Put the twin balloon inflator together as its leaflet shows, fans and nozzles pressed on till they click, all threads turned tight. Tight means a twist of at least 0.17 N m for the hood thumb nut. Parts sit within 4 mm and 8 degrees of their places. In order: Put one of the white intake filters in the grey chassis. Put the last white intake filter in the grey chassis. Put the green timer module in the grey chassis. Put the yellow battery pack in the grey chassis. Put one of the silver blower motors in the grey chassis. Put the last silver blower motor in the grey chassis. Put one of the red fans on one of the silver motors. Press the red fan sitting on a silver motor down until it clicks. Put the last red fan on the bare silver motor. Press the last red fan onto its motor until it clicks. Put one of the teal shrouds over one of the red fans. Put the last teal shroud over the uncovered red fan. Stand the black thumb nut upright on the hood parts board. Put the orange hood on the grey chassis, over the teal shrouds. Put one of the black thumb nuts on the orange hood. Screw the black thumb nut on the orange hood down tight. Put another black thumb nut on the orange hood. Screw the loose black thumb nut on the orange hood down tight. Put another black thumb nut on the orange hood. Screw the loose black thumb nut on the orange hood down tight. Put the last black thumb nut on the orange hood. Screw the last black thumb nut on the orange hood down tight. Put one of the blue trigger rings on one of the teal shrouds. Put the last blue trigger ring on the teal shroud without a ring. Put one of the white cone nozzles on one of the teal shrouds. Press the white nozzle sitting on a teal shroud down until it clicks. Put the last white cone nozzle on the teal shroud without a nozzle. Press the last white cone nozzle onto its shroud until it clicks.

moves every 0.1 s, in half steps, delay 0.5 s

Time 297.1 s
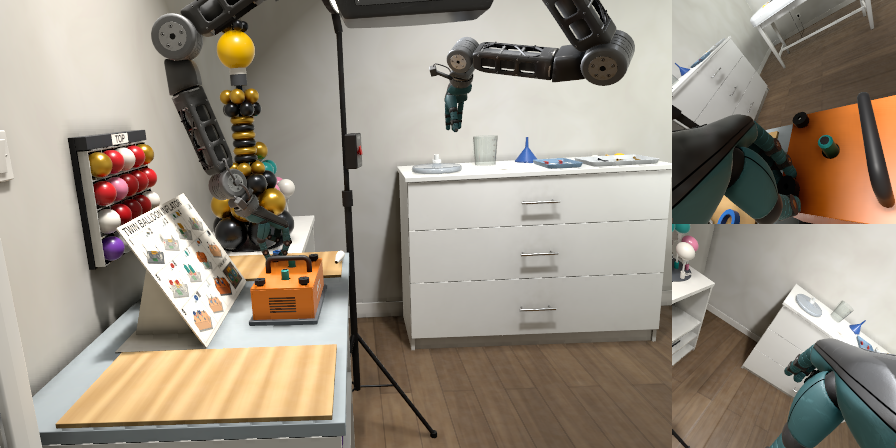C513 R588522648500600500506500600096t515488623i521606624m504606625r487607622e661483571 L458593583500600500413500451019t515473625i524440626m506439626r490457556e414458570

L502500501500480500500i500501500r500501505
L503500502500446500500
L501500498500420500500e512508437
L498500499500406500500r500500501
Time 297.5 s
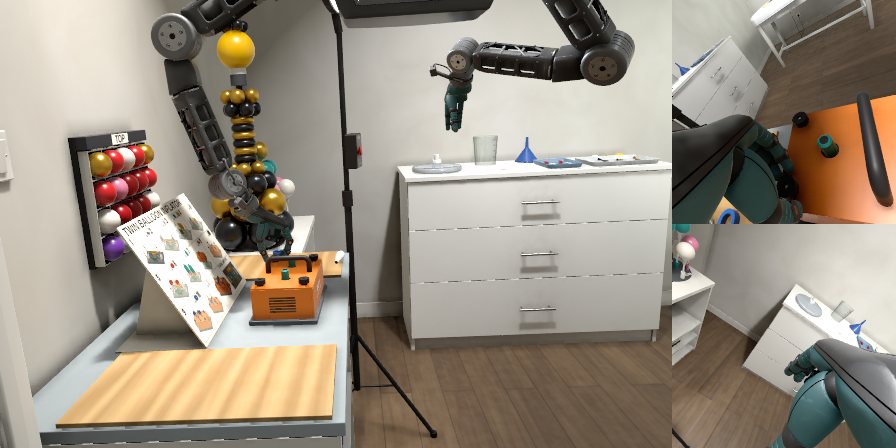C513 R588522648500600500506500600096t515488623i521606624m504606625r487607622e661483571 L458593582500600500413500451032t515478624i524430625m506431625r490459559e414458570

L496500502502398501500
L497500501501392503500
L496502500501388503500
L496502500501386503500
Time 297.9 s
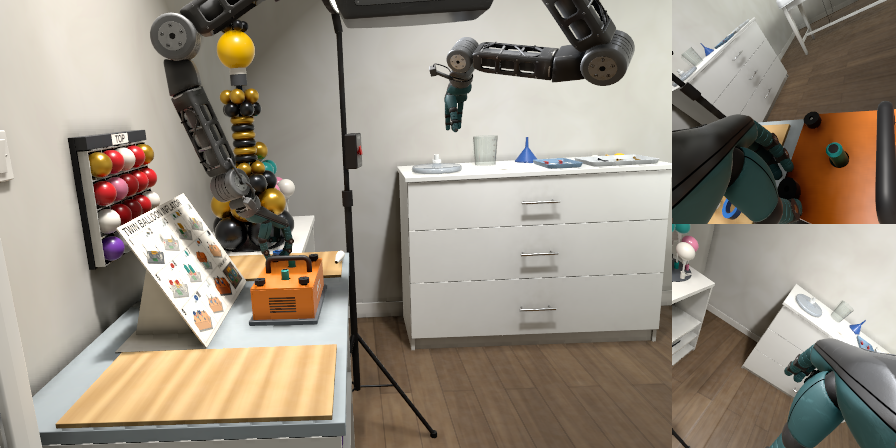C513 R588522648500600500506500600096t515488623i521606624m504606625r487607622e661483571 L459593583501600499428500431031t516476624i524430625m506430625r490460565e414459565

L498500499499386502500e550536447
L499500497499386502500
L498500499501386503500
L501500498501384503500e572546461
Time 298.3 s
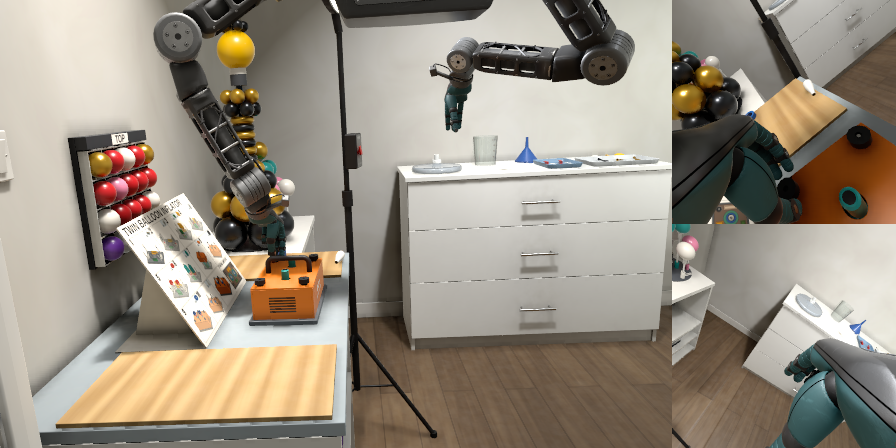C513 R588522648500600500506500600096t515488623i521606624m504606625r487607622e661482571 L458593583501600500496500400031t515476624i524430625m506431625r490460566e419462551

L500500500499384502500
L499500502499386502500
L501500498499386502500e583546489
L503500499499386502500
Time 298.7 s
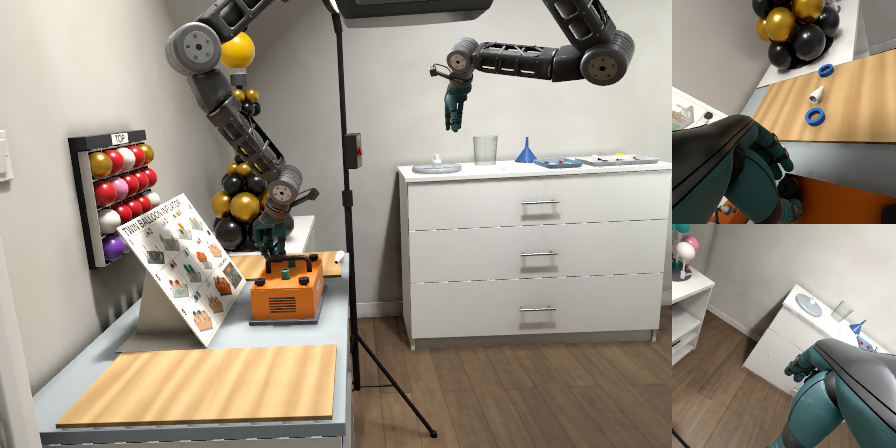C513 R587522648500600500506500600096t515488623i521606624m504606625r487607622e661483571 L457593583501600500571499430031t515476624i524430625m506431625r490460566e430469539

L501500503499386502500t500497500i500504500m500503500
L500500500499386502500t500496500i500505500m500505500e576542515
L501500498499388502500i500505500
L500500500499388502500t499497500i500505500m500505500
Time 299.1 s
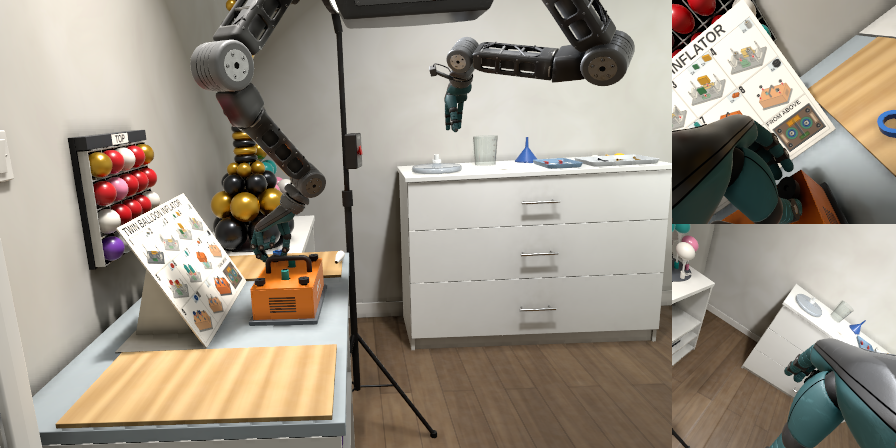C513 R588522648500600500506500600096t515488623i521606624m504606625r487607622e661483571 L457593582501600500600499507031t515476624i524430625m506431625r490460566e445478531

L503500499499394502500t500501500i500505500m500505500e558526528
L501500498499462502500i500505500m500505500
L496500500499548502500i499506500m500505500
L497500501500596500500t500495499i499502499m500501499e443476478
